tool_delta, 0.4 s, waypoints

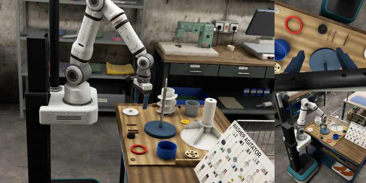R 77 707 1603, -2 100 -1, -50 0 87, 75. Base. Camera 917, 3 37 93, 100 -9 0

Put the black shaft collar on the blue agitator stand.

R517513574508536454481 B501500500
